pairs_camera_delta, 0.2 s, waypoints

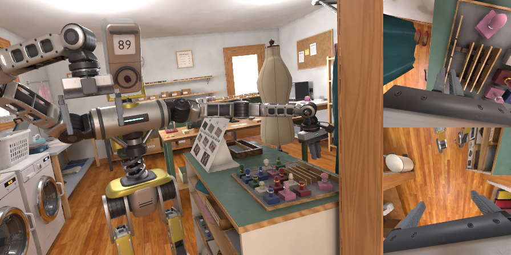R -241 -6 568, 12 98 17, 90 -19 41, 110. L 544 124 976, 26 95 19, -95 29 -14, 11. Base. Camera 447, -12 -98 -17

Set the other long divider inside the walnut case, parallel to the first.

L: position x=+3 y=+25 z=+6 rotation rx=+0.0 ry=-0.3 rz=+0.0
